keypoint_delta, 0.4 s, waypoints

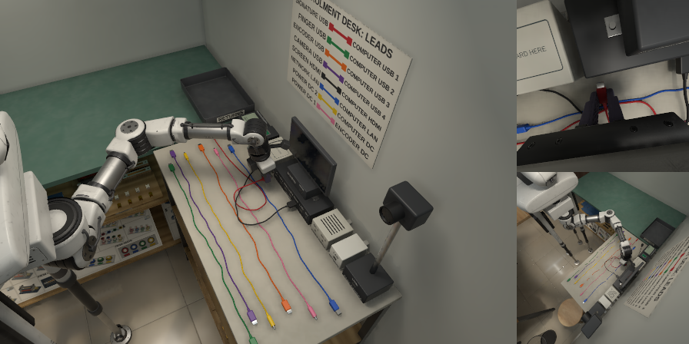R 31 943 806, 16 98 8, 45 0 -89, 16. Base. Camera 976, 0 75 66, 100 -1 0

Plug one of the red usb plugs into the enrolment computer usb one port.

R513501500508499488494499516 B500500500
